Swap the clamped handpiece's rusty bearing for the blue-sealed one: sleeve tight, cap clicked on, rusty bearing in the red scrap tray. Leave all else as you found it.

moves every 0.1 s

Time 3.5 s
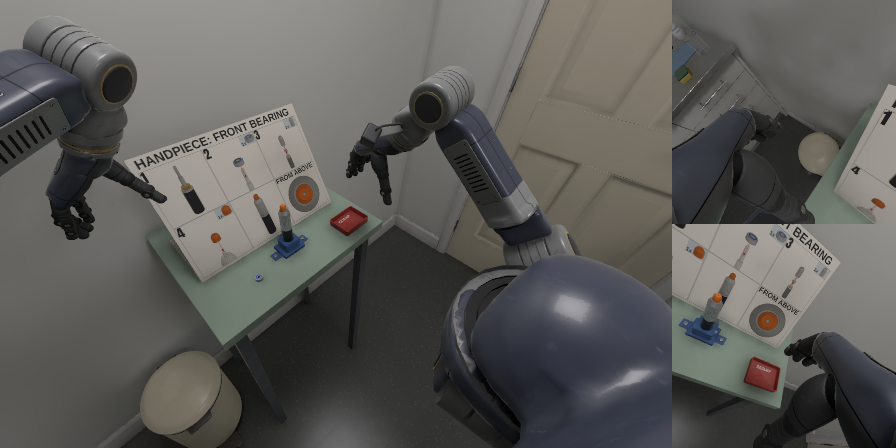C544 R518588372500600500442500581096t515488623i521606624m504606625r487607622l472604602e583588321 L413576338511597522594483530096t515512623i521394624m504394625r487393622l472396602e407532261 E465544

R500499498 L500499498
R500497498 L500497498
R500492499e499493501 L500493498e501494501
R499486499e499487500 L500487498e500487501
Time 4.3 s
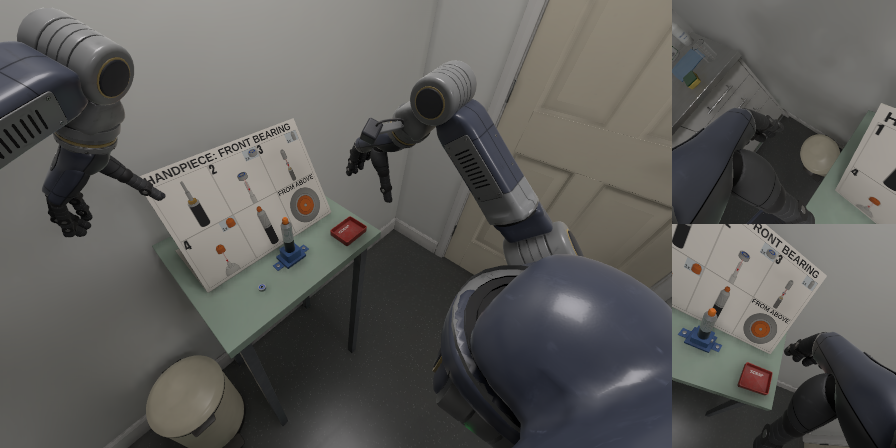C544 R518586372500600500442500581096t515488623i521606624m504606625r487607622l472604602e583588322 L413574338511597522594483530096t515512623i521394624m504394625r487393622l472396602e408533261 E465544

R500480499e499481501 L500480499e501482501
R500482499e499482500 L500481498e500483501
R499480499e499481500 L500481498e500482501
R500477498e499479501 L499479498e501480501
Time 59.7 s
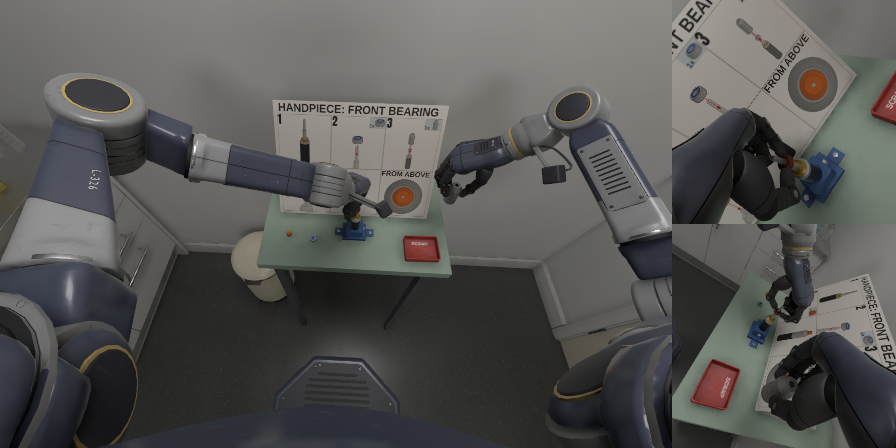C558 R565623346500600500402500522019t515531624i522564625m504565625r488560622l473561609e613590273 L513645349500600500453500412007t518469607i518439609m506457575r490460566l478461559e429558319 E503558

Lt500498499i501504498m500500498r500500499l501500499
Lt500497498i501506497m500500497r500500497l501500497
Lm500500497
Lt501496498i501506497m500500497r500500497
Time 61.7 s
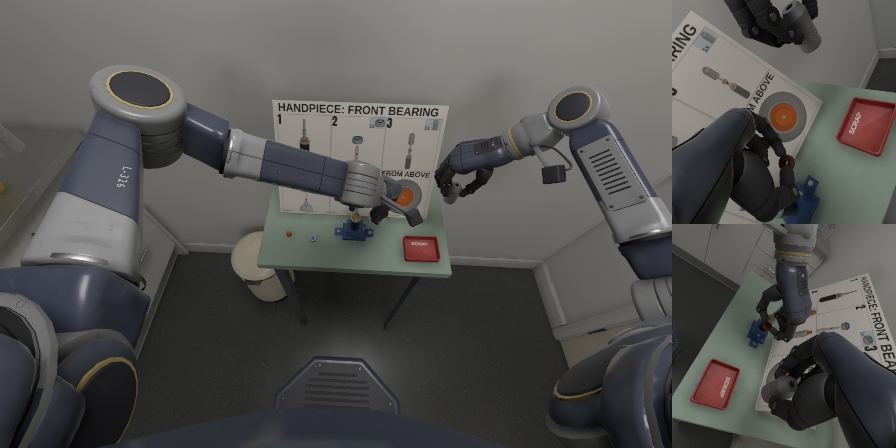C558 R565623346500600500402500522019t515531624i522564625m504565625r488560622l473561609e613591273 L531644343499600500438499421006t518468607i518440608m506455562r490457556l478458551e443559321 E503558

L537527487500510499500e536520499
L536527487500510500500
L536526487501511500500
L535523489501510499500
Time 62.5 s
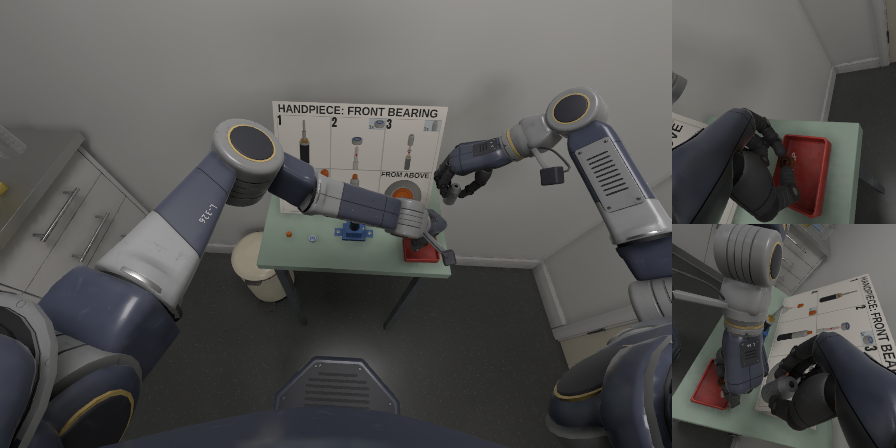C558 R565624346500600500402500522019t515531624i522564625m504565625r488560622l473561609e612591273 L557664335500600500420500440006t518468607i518440608m506455562r490457556l478458551e468572317 E503558

hold
hold
L499506498
L499512498
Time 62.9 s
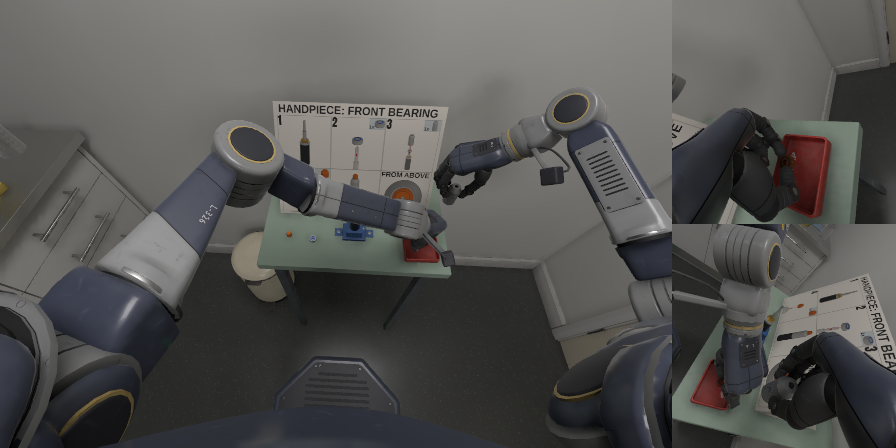C558 R565624346500600500402500522019t515530624i522564625m504564624r488560622l473561609e613591273 L557665335500600500420500440006t518468607i518440608m506455562r490457556l478458551e468573317 E503558

L499513498
L499511499
L499510499
L499509499
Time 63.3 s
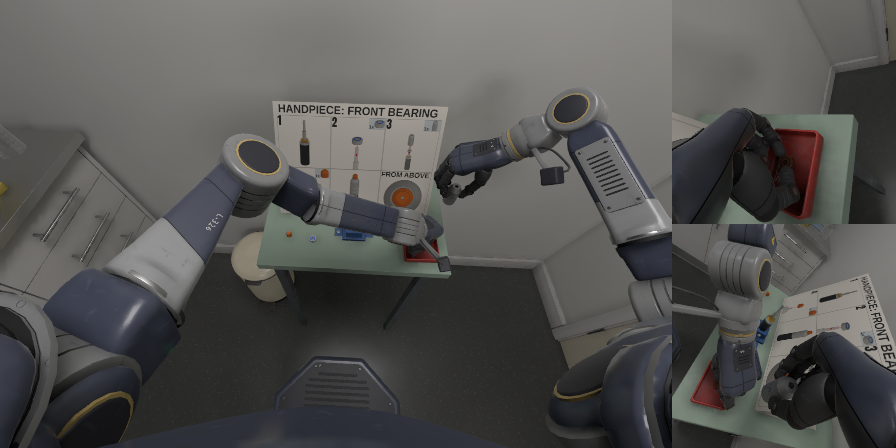C558 R565624346500600500402500522019t515530624i522564625m504564624r488560622l473561609e613591273 L557670335500600500420500440006t518468607i518440608m506455562r490457556l478458551e469578316 E503558

L499505498
hold
hold
Li501505498
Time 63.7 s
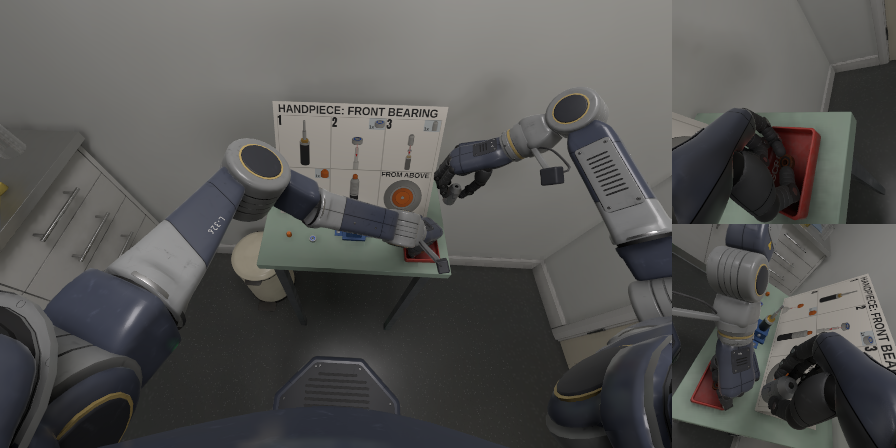C558 R565624346500600500402500522019t515530624i522564625m504564624r488560622l473561609e613591273 L557672335500600500420500440006t518468607i518440608m506455562r490457556l478458551e469579315 E503558

Lt500499499i500502499
Lt500501500i500499500
Lt500503500i500498500
Lt500504501i500496500
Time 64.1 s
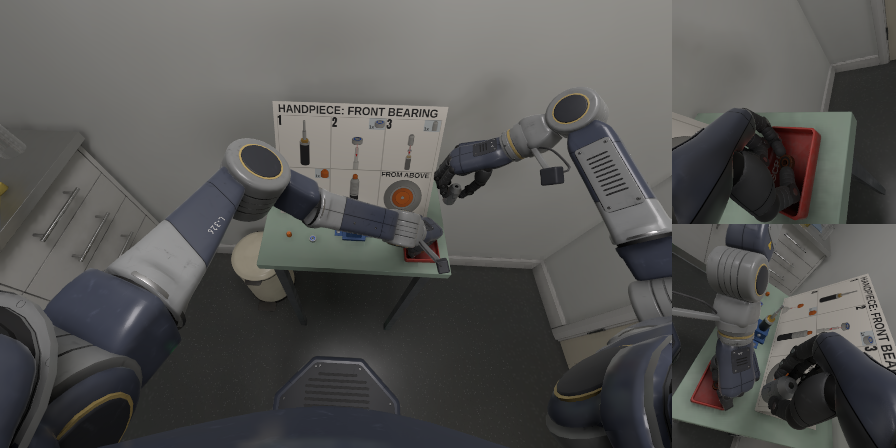C558 R565624346500600500402500522019t515530624i522564625m504564624r488560622l473561609e613591273 L557672335500600500420500440008t518469606i518439608m506455562r490457556l478458551e469579315 E503558

Lt500503500
Lt500501500i499497500m500501505r500502503l501502502
Rt501515496 Lm500502507r500504505l500501502
Lm500501508r500501505l501502506
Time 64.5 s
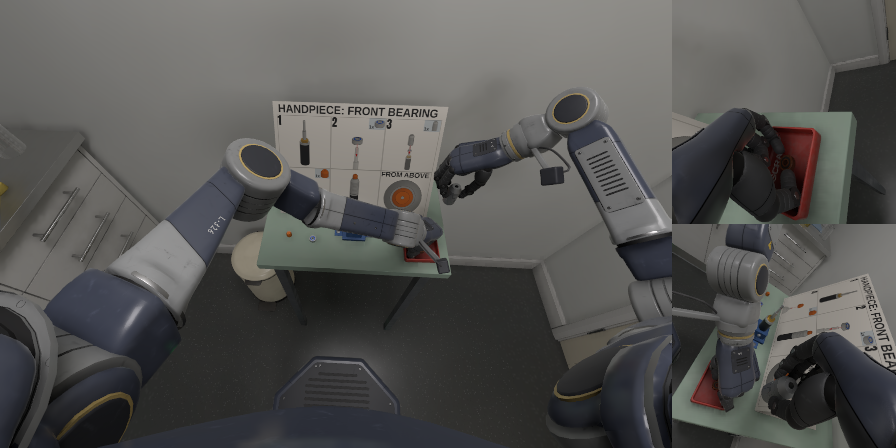C558 R565624346500600500402500522019t515530624i522564625m504564624r488560622l473561609e613591273 L557672335500600500420500440012t518472607i518435608m506456566r490459558l478459553e469579315 E503558

Lm500500506r500501503l500501503
L499498499m500500504r500500502
L498488498r500500502l500500502e499490503
L494479496t499503500i499496499m500500502r500499503e493483507
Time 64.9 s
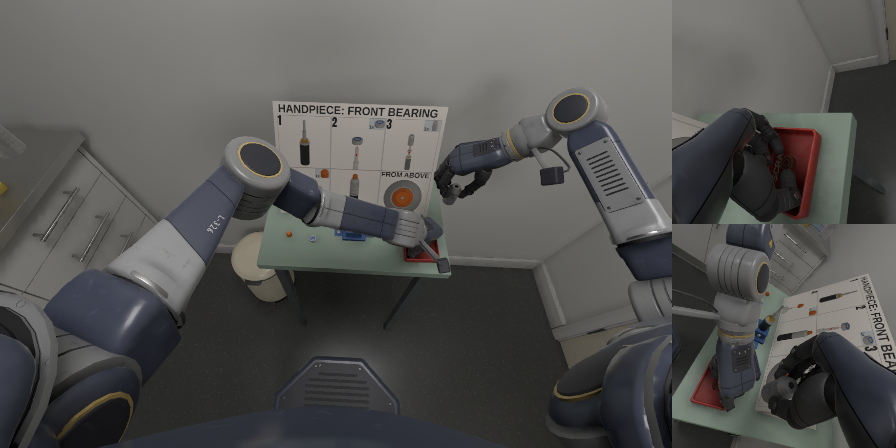C558 R565624346500600500402500522019t515530624i522564625m504564624r488560622l473561609e613591273 L557670335500600501420500440011t518472607i518435608m506457573r490460562l478460556e469577316 E503558

L482482488500499500500
L469490479499498500500t499503500r500500502l500500502
L462494474499497500500i500499500
L458497471500497500500r500501501e462503503
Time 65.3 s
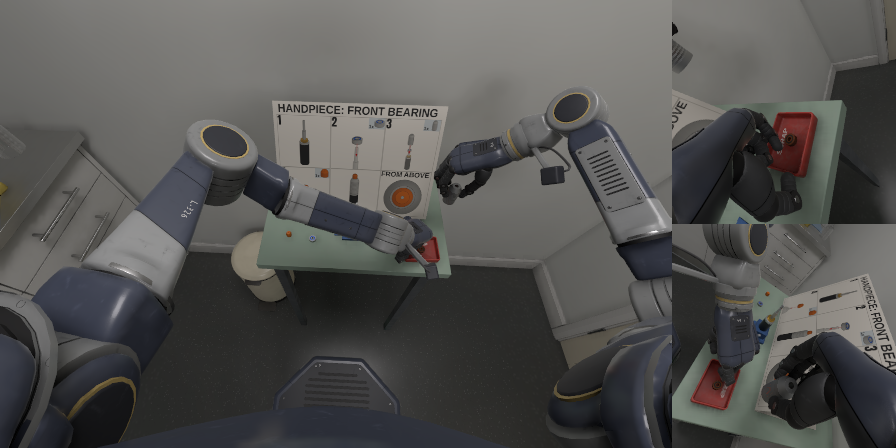C558 R565623346500600500402500522019t515530624i522564625m504564624r488560622l473561609e613591273 L546664328500600500422500437017t517475607i517431608m506456574r490459565l478460559e456574319 E503558

L457498470500498500500r500501501
L456499471500498501500
L454498477500497501500e460505495
L452498486499497500500e458498494
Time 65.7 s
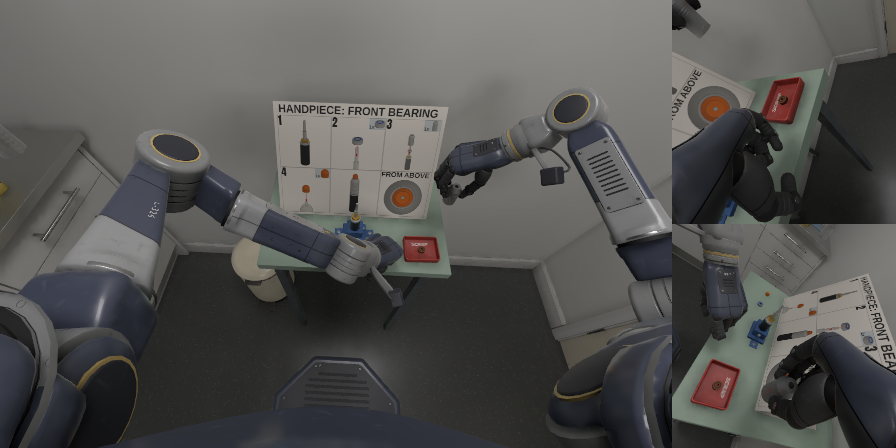C558 R565624346500600500402500522019t515530624i522564625m504564624r488560622l473561609e613591273 L527663316500600501425501434017t517475607i517431608m506456574r490460566l478460559e438577318 E503558

L452499501499497500500e457491493
L453498516500497501500e461485492
L457498527500497501500e466478493
L461498533499497500500
